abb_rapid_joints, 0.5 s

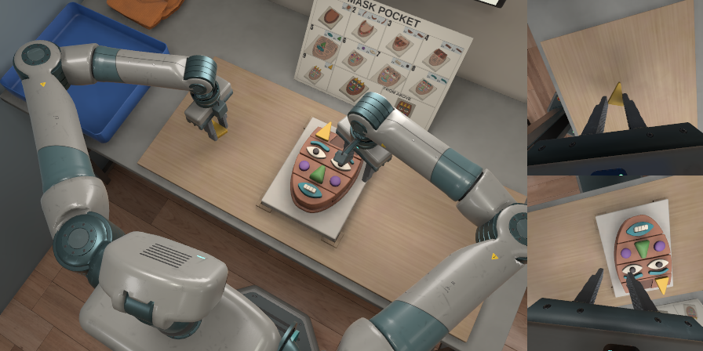R joints 86 28 -84 108 -93 94 -80, 563 -85 151, 1 0 -100, 35 94 1, 55. L joints 92 57 -101 121 86 -81 -31, 508 300 97, 0 0 -100, 100 -9 0, 35. Torso joints 692. Base. Camera 66 -211 1264, 30 26 -92, 51 -86 -8
T_ROB_R: MoveAbsJ [86.4,27.9,-84.3,107.8,-92.6,94.3,-79.7], vmax, fine, tool0;
T_ROB_R: g_MoveTo 54.9;
T_ROB_L: MoveAbsJ [92.4,57.3,-101.5,121.1,85.9,-81.5,-31.3], vmax, fine, tool0;
T_ROB_L: g_MoveTo 35.0;
Set_torso [692.0];
Set_base [0.0,0.0,0.0];

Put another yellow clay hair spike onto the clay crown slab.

T_ROB_R: MoveAbsJ [82.5,50.7,-86.1,127.1,-95.3,91.3,-79.3], vmax, fine, tool0;
T_ROB_R: g_MoveTo 67.9;
T_ROB_L: MoveAbsJ [95.2,35.1,-97.6,110.2,92.0,-84.2,-50.3], vmax, fine, tool0;
T_ROB_L: g_MoveTo 29.1;
Set_base [-0.1,0.1,0.0];
